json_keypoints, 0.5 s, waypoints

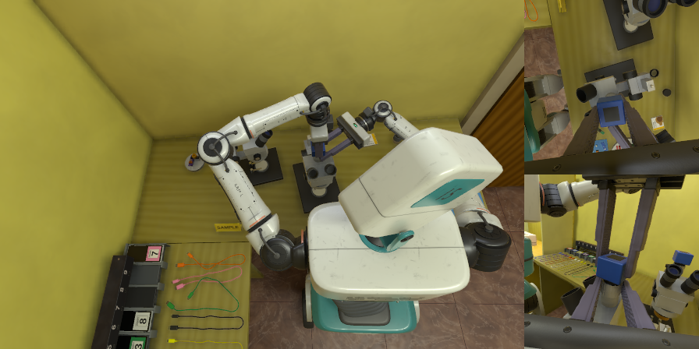R 421 115 298, -49 86 -17, 87 50 1, 37. L 418 118 340, 2 -2 -100, 100 4 2, 45. Base. Camera -135 156 1240, 45 15 -88, 2 -99 -16
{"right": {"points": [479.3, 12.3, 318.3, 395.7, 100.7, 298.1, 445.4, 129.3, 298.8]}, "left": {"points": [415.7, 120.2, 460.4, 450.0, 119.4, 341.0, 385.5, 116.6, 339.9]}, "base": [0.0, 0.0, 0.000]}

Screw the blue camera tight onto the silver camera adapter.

{"right": {"points": [480.7, 12.9, 318.1, 398.2, 101.6, 297.9, 443.1, 128.2, 298.7]}, "left": {"points": [418.4, 120.2, 456.4, 430.1, 94.7, 336.6, 407.0, 144.1, 336.2]}, "base": [0.0, 0.1, 0.000]}
